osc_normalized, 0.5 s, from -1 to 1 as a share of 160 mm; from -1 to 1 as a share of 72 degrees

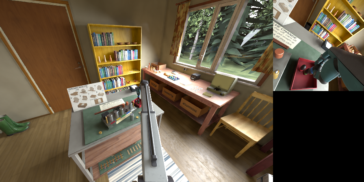R 750 -509 185, 0 0 -100, 95 -30 0, 16, tips 15 32 121, 24 61 122, 6 65 122, -8 29 64, -17 31 56. Base. Camera 24 113 798, 67 -54 -51, -63 -78 0

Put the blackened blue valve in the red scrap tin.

[0.050, -0.269, -0.241, -0.004, 0.001, -0.032, 0.98, 0.000, 0.000, 0.000, 0.000, 0.000, 0.000, 0.000, 0.000, 0.000, 0.000, 0.000, 0.000, 0.000, 0.000, 0.000, 0.000, 0.000, 0.000]
